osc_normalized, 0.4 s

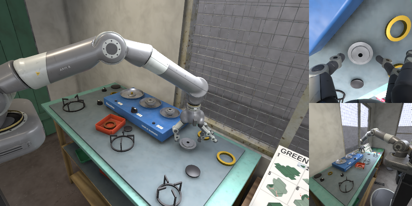R 738 -258 925, 1 -1 -100, 79 -62 1, 92, tips 0 -59 176, 30 125 157, 0 57 178, -30 125 157. Base. Camera 125 -688 1515, 57 66 -48, 77 -63 5

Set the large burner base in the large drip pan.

[0.004, 0.003, -0.133, 0.000, 0.000, 0.000, -0.22, 0.000, 0.000, 0.000, 0.000, 0.000, 0.000, 0.000, 0.000, 0.000, 0.000, 0.000, 0.000, 0.000, 0.000, 0.000]
